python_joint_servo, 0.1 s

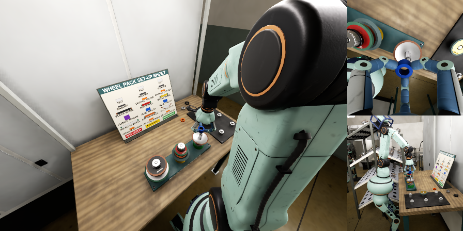R joints 37 1 126 8 47 54, 276 -204 1035, 2 1 -100, -11 -99 -2, 30, tips 0 -25 132, 19 10 132, -20 11 132. Torso joints 281. Base. Head -36 44. Camera 38 161 1536, 58 -43 -69, -59 -80 0
arm.servo_j([0.650, 0.015, 2.199, 0.137, 0.823, 0.944])
arm.gripper.move(0.030)
arm.move_thumb(0.000, -0.025, 0.132)
arm.move_index(0.019, 0.010, 0.132)
arm.move_middle(-0.020, 0.011, 0.132)
torso.move(0.281)
base.move(0.000, 0.000, 0.000)
head.move(-0.636, 0.765)

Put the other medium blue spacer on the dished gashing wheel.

arm.servo_j([0.660, 0.032, 2.210, 0.120, 0.786, 0.943])
arm.gripper.move(0.015)
arm.move_thumb(0.000, -0.022, 0.130)
arm.move_index(0.013, 0.007, 0.129)
arm.move_middle(-0.015, 0.008, 0.130)
